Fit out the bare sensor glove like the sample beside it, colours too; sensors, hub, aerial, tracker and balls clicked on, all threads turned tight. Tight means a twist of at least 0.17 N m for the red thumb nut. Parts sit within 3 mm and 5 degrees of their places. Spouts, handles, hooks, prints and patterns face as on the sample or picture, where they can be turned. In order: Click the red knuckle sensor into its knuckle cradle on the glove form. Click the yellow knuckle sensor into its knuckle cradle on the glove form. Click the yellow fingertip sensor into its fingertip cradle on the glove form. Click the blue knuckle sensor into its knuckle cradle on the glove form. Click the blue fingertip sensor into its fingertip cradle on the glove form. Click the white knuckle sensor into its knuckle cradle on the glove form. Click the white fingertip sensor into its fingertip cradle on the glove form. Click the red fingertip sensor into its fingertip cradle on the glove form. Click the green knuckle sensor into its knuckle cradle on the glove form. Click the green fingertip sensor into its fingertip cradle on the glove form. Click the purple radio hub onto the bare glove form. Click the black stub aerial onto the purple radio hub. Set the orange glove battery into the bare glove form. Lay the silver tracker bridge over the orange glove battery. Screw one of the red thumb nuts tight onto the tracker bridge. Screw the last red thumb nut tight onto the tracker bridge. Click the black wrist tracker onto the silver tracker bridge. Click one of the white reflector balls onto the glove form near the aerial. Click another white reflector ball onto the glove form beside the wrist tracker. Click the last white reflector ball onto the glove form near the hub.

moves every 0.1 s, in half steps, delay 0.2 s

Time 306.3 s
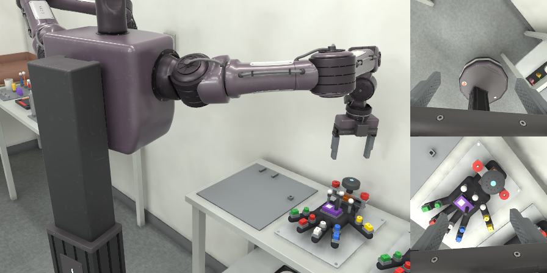C524 R610633505500600500600500508091e567553447 L429611606500600500599500487110e362526577

hold
hold
hold
hold
hold
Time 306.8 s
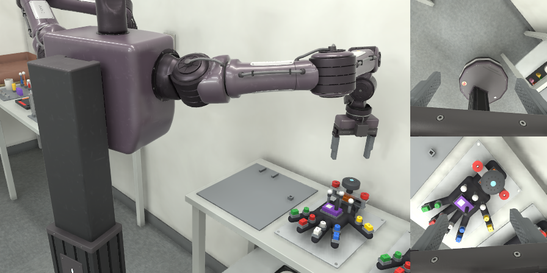C524 R610633505500600500600500508091e567553447 L429611606500600500599500487110e362526577

hold
hold
hold
hold
hold
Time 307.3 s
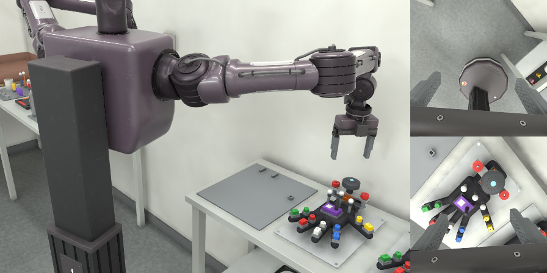C524 R610633505500600500600500508091e567553447 L429611606500600500599500487110e362526577

done
